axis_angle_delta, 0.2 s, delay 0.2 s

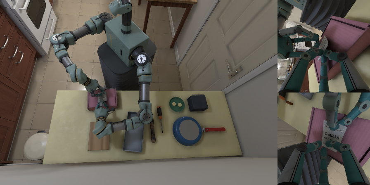R 364 164 99, -35 38 -86, 59 -63 -51, 12, tips 0 -14 147, 12 7 146, -12 7 147. L 405 219 89, -49 -77 -40, -60 64 -48, 0, tips 0 6 146, 7 -5 147, -7 -3 145. Base. Camera 507 593 1079, -33 -25 -91, -76 64 10

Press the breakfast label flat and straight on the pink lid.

right position: 0.1 0.0 -1.0; gripper: 1.2; thumb: 0.0 0.0 0.0; index: -0.1 0.0 0.0; middle: 0.0 0.0 0.0
left position: 0.0 0.0 0.0; thumb: 0.0 0.1 0.0; index: 0.1 0.0 0.0; middle: -0.1 0.0 0.0
base: 0.0 0.0 0.0
